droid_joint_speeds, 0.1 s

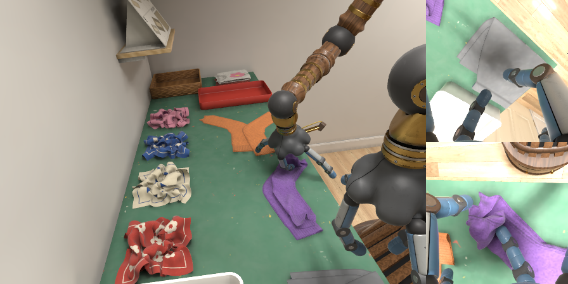R joints 46 31 -97 87 31 -103 3, 490 -146 22, -22 -24 -95, 66 68 -32, 55, tips 0 -65 179, 140 0 161, 1 10 178, -139 0 161. L joints 84 50 -101 119 50 -101 29, 517 361 228, 0 0 -100, -99 10 0, 35, tips 0 28 179, 146 0 157, 0 -27 178, -143 0 160. Torso joints 560. Base. Camera 769 649 644, -1 -85 -52, -99 7 -10

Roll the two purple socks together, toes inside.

[0.45, -0.05, -0.31, 0.24, -0.12, 0.25, -0.06, 0.71, 0.000, 0.000, 0.000, 0.000, 0.000, 0.000, 0.000, 0.000, 0.000, 0.000, 0.000, 0.000, 0.00, 0.00, 0.00, -0.01, 0.00, 0.00, 0.00, 0.82, 0.000, 0.000, 0.000, 0.000, 0.000, 0.000, 0.000, 0.000, 0.000, 0.000, 0.000, 0.000, 0.000, 0.000, 0.000, 0.00]
